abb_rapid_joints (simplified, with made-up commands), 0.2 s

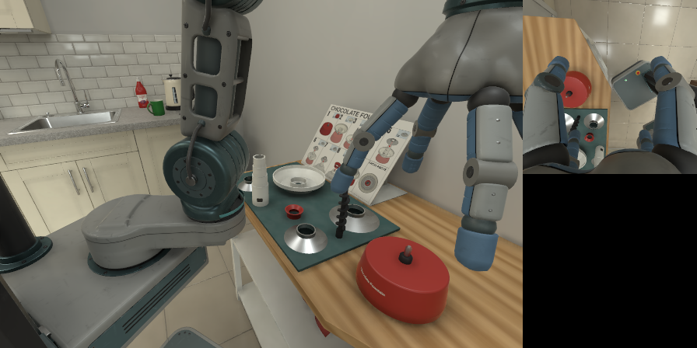R joints 58 16 4 88 64 86 119, 149 -450 336, -6 -1 -100, -21 98 0, 160, tips 0 -93 158, 93 0 158, 0 93 158, -93 0 158. Torso joints 578. Base. Camera -130 -404 468, 78 45 -44, 49 -87 -3
MoveAbsJ [58.3,16.0,3.9,88.0,64.4,86.3,119.4], v10, fine, tool0;
g_MoveTo 160.4;
Set_thumb [0.0,-93.3,157.6];
Set_index [93.1,0.0,157.6];
Set_middle [0.0,93.1,157.6];
Set_ring [-93.1,0.0,157.6];
Set_torso [577.7];
Set_base [0.0,0.0,0.0];

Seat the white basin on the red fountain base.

MoveAbsJ [49.9,18.6,2.8,91.4,58.0,81.1,115.2], v200, fine, tool0;
